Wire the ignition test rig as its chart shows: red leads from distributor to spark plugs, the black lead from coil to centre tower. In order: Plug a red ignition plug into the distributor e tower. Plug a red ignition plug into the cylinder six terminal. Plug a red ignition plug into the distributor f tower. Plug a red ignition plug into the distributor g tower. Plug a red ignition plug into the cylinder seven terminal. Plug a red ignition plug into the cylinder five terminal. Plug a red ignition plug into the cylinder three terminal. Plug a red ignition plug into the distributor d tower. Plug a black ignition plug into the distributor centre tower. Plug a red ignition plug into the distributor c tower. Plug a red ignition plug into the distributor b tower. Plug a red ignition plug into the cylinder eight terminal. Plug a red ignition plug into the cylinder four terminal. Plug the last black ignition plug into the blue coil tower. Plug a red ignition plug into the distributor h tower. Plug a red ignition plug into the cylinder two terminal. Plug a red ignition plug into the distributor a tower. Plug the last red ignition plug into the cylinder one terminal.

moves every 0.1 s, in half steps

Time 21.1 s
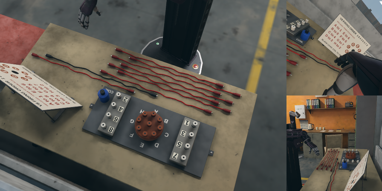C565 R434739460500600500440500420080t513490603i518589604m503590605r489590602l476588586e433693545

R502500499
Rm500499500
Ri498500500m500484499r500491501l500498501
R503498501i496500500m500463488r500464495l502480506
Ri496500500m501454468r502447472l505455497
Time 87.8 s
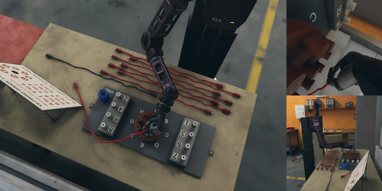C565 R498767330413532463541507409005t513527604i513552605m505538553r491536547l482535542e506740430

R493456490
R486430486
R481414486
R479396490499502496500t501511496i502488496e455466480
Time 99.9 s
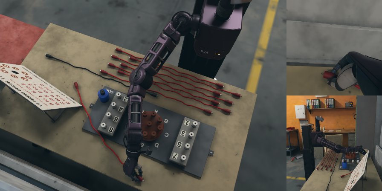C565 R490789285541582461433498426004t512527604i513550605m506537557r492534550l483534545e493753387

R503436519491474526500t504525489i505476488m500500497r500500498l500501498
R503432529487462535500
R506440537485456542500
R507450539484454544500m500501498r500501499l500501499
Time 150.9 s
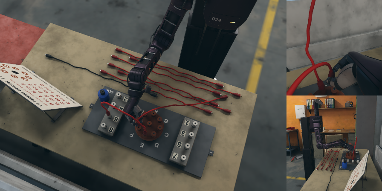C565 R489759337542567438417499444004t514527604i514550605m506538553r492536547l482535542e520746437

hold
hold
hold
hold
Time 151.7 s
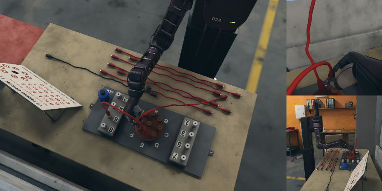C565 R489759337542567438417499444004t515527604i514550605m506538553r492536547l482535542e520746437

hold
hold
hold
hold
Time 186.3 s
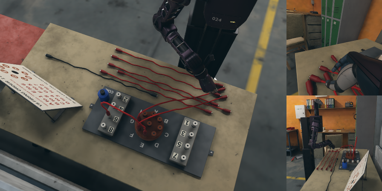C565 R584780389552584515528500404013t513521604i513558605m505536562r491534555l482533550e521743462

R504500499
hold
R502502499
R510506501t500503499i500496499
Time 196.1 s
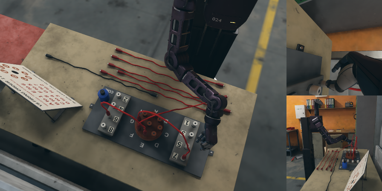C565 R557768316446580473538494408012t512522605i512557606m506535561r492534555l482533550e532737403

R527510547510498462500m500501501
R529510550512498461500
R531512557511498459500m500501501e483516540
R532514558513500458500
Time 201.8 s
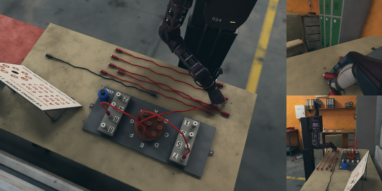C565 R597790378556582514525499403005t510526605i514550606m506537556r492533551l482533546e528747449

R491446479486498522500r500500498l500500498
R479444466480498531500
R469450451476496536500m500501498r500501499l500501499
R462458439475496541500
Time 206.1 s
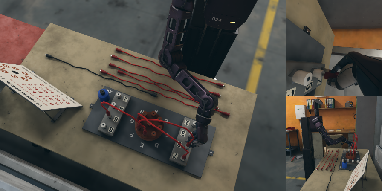C565 R546771317435570469540497408005t511526605i513550606m506538553r491536547l482535543e526738406

hold
hold
hold
hold
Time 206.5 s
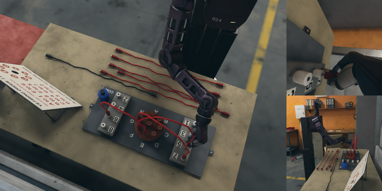C565 R546771317435570469540497408005t511526605i513550606m506538553r491536547l482535543e526738406

hold
hold
R500504500504500499500t503518494i503481493
R499508498508500497500t503520493i503479491
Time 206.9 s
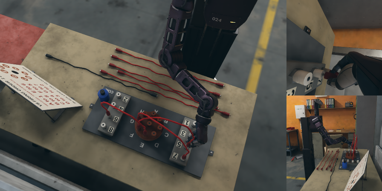C565 R546771317435570470540498408004t511527605i514550607m506538553r491536547l482535543e526738406

R497514502t504522492i504477490
R494520506t505525490i503474487
R492526510t506528488i503471485
R491528508t507531485i507468482
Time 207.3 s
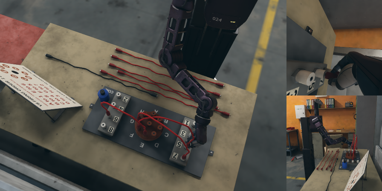C565 R545772317436571470541498409003t509528604i513551606m506538553r491536547l482535543e526738406

R491530508t508534483i508465480
R490526507t509536481i509461477
Rt509535481
Ri509460476
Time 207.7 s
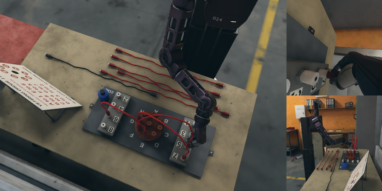C565 R545774318436571470541498409002t507531603i512553607m506538553r491536547l482535543e526738407

hold
hold
hold
hold
R496508498t509530485i508462479m500500501
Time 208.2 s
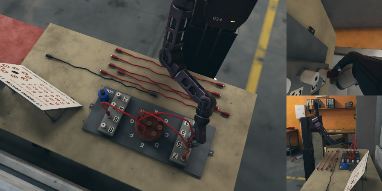C565 R545774318436571470541498409001t507531603i512554607m506538553r491536547l482535543e526738407

R503498493t507515494i504477490m500499504r500499503l500500502
R503496493t506497500i501496497m499499508r500498507l501498506
Rt504492501i499505499m499500506r500499505l500499504
R508498502t504493500i496507499m500500505
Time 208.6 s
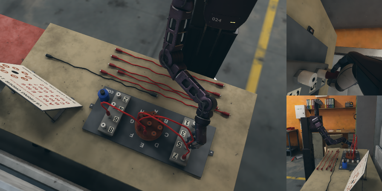C565 R545774317436571472540500408008t512524604i514554605m505537560r492535553l482533548e527738406

R516490506t503494500i498506499m500500502r500500502l500500503
R526486509t501498500i499502500m500500502
R532482512t499500500l500500502
R537478516499500496500r500500501
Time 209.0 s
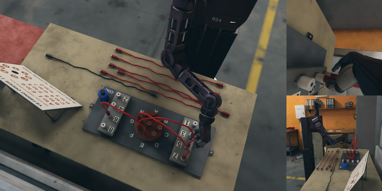C565 R551771319436572472540499408014t513521604i513558605m505537562r492534555l482533550e529738406

R542476520499502491500i500499500r500499501l501500500
R544478523497504485500
R545482528498508479500
R539488529498510472500
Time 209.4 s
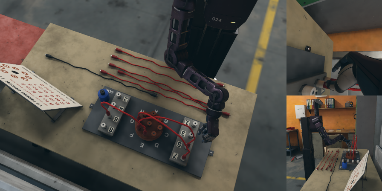C565 R559767324445579473536494407013t512521604i513558605m505537562r492534555l482533550e532740409

R534494530498510468500
R530502530497512463500e507514529
R527506530498514461500
R527510533498514461500
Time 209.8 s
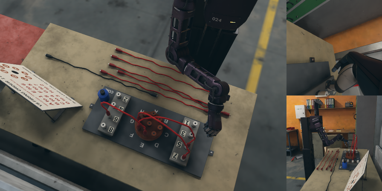C565 R566767330465590476525484404013t512521604i513558605m505537562r492534555l482533550e535743415

R525510534498516458500
R526512535498518458500
R524514537498518458500
R526516538500518457500
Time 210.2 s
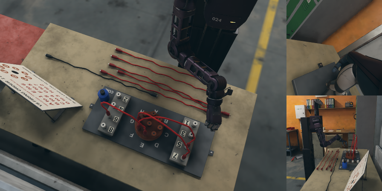C565 R571770338490597478508479403013t512521604i513558605m505537562r492534555l482533550e537746424

R526516538500518457500e501510545
R526516538501518458500e483506536
R523516538501518458500e472504531
R521518539503520457500e471502532
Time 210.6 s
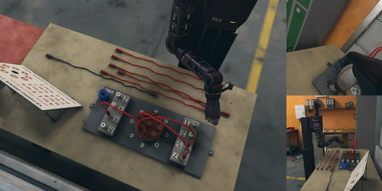C565 R577773346517596479489480403013t512521604i513558605m505537562r492534555l482533550e535748432

R521518539504520459500e481502537
R521520542505518461500
R521520542503518462500
R518520541503518464500
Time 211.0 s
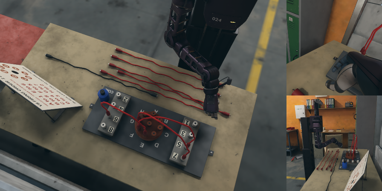C565 R581777354540589478472489405013t512521604i513558605m505537562r492534555l482533550e534748442

R518520541504518466500
R518520541503514472500
R517520539502510477500
R515516533502508484500
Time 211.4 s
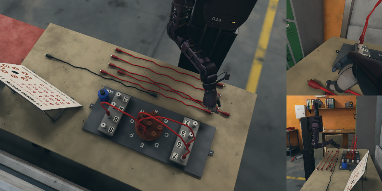C565 R585781362554581475462497408013t512521604i513558605m505537562r492534555l482533550e537748453

R512512526502506489500
R507508514
hold
hold
hold
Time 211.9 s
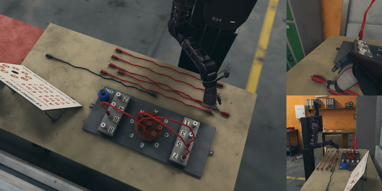C565 R586782365556579475460499408013t512521604i513558605m505537562r492534555l482533550e539747457

R502500499
hold
R502500496
hold
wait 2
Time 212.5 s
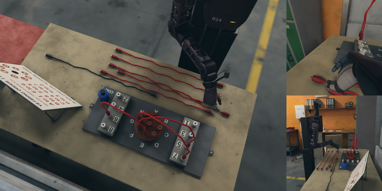C565 R586782364556579475460499408013t512521604i513558605m505537562r492534555l482533550e539747457

R516508492t500498500i500501500
R530516484501502502500
R540526481e537502476
R540534481
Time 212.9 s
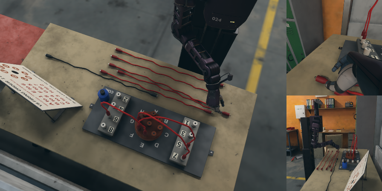C565 R591785362555580475459500409016t512519604i513559605m505537562r492534555l482533550e544747454

R532536483503500501500
R522534490e514502478
R513526494e499502484
R507518496e494502487
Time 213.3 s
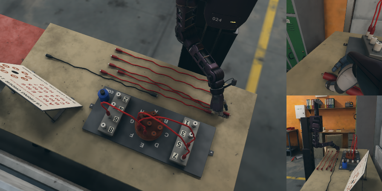C565 R596791360555580476459500409016t512519604i513559605m505537562r492534555l482533550e547748450

R503510498e496502493
Re496500498
hold
hold
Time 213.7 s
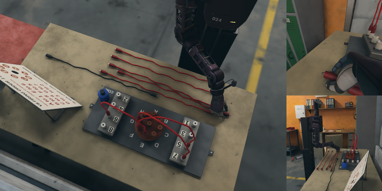C565 R596793360555580476459501409016t512519604i513559605m505537562r492534555l482533550e547748449

hold
Rt501505500i500495500
hold
Ri500495500
Rt500504500i500495500
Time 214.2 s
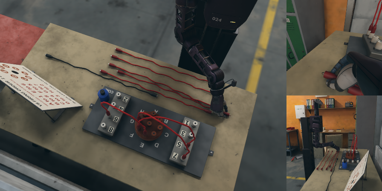C565 R596793360555580476459501409008t513524604i513554605m505537562r492534555l482533550e547748449

Ri500495500
Rt499503500i500494500
Rt500504499i501494498
Rt502515495i503485494m500500498r500500498l500500498
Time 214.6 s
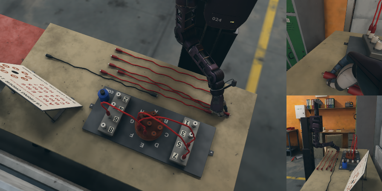C565 R596792360555580476459501409006t513525605i513550606m505537562r492534555l482533550e547748449

Rt503524490i505477489m500500497
Rt503526489i504477488r500500497l500500498
R500496500t503526489i505476488m500500497l500500498
R500490500r500500498
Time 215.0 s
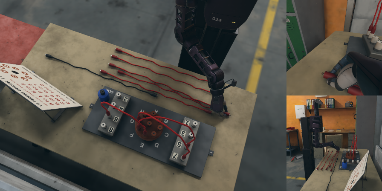C565 R596792360555580476459501409004t513527604i513550605m505537559r492533552l482533547e547748449

R498474497498498504500m500500497r500500498l501500498
R494454494494494513500r500500498
R484438487492486527500
R472432476491480540500m500500498r500500498l500500498
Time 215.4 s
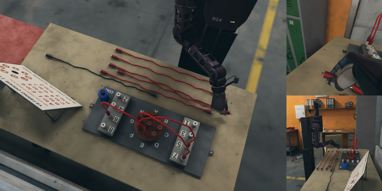C565 R593782358546585475466492407004t513527604i513550605m505537556r492533550l483533546e545748448

R462438465490476550500e459504446
R459450460492476553500e459500436
R461462459493476555500m500500498r500501499l500501499
R463470460495476554500
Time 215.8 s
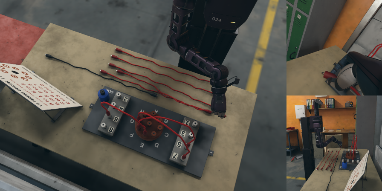C565 R584773350516595475488477404004t513527604i513549605m505537554r492534548l482534544e537748437

R464476461495478554500
R464478461497480553500
R466480463498480554500m500501499r500501499l500501499
R466480463501480555500
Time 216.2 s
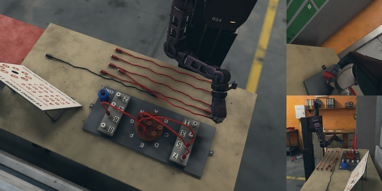C565 R577769343488595473508474404004t513527604i513549605m505537553r492534548l482535543e533746425

R464482464501482555500e478482442
R462482465501484555500
R459480467501484555500r499501499e488484460
R456480467502484557500e505492482
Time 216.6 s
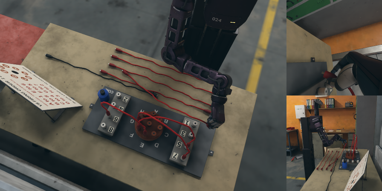C565 R567764335453582468531482407005t513526604i513549605m505538553r492535547l482535543e530743415

R449476471503484555500e512500497
R443474476504486553500e505502504
R442474481501488545500e497504507
R446476488502492535500e487500506
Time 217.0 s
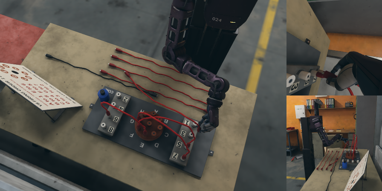C565 R555759330431562464544497410005t514526604i513549605m505538553r491536547l482535543e531743415

R461482495501496523500
hold
R497498499
hold
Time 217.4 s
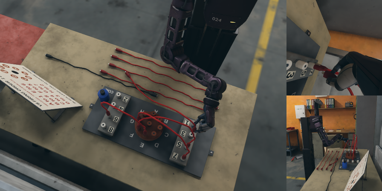C565 R551757329427558463545500411005t514526604i513549605m505538553r491536547l482535543e528742415

hold
hold
hold
hold
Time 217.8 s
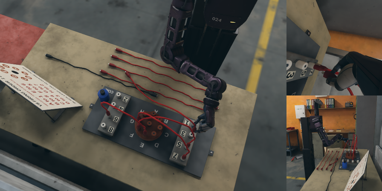C565 R551757329427558463545500411005t514526604i513549605m505538553r491536547l482535543e528742415

hold
hold
hold
hold
hold
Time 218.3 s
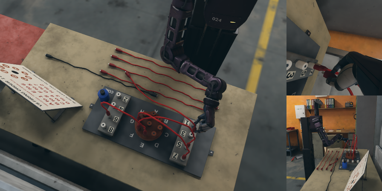C565 R551757329427558463545500411005t514526604i513549605m505538553r491536547l482535543e528742415

hold
hold
hold
hold
Rt501526488
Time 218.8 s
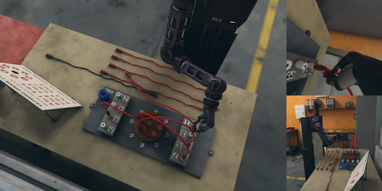C565 R551757329427558463545500411005t514526604i513549605m505538553r491536547l482535543e528742415

hold
hold
hold
hold
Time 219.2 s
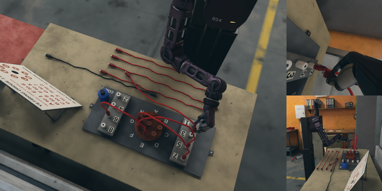C565 R551757329427558463545500411004t514527604i513550605m505538553r491536547l482535543e528742415

Rt500525489
hold
hold
hold
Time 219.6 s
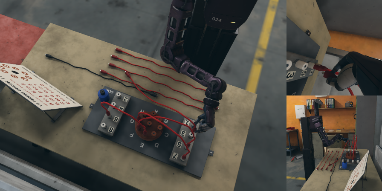C565 R551757329427558463545500411004t514527604i513550605m505538553r491536547l482535543e528742415

hold
hold
hold
hold
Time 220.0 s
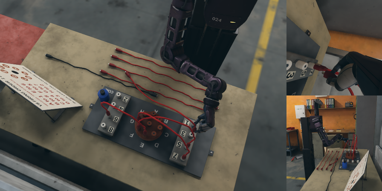C565 R551757329427558463545500411004t513527604i513550605m505538553r491536547l482535543e528742415

hold
hold
hold
hold
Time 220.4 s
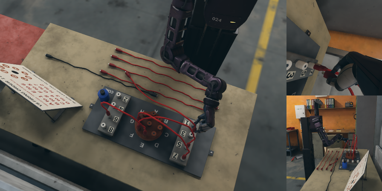C565 R551757329427558463545500411004t513527604i513550605m505538553r491536547l482535543e528742415

hold
hold
hold
hold
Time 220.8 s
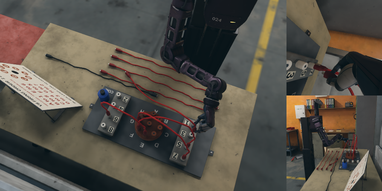C565 R551757329427558463545500411004t513527604i513550605m505538553r491536547l482535543e528742415

hold
hold
hold
hold
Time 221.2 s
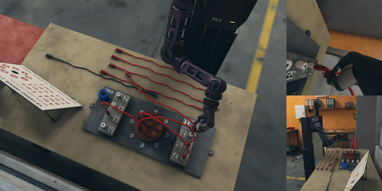C565 R551757329427558463545500411004t513527604i513550605m505538553r491536547l482535543e528742415

hold
hold
hold
hold
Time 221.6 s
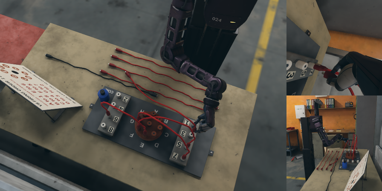C565 R551757329427558463545500411004t513527604i513550605m505538553r491536547l482535543e528742415

hold
hold
hold
hold
